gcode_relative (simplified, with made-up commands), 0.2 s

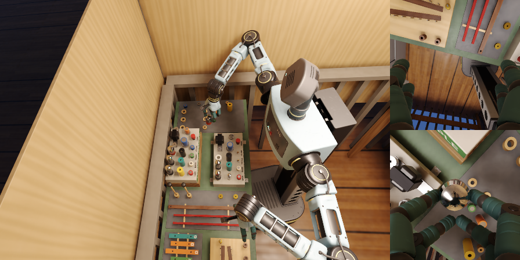R 340 -312 999, 19 9 -98, 49 -87 1, 31, tips 19 -24 131, 19 24 131, -19 9 126, -19 -7 126. L 339 300 1120, 0 0 -100, 0 -100 0, 112, tips 19 66 131, 19 -66 131, -19 -66 131, -19 66 131. Base. Camera 447 482 2176, 0 -53 -85, -97 19 -12

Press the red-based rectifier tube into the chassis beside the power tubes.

T1 G91 G1 X2.9 Y48.0 Z0.4 A-0.1 B0.1 C13.7 S16.5
T2 G91 G1 X0.5 Y0.3 Z-0.2
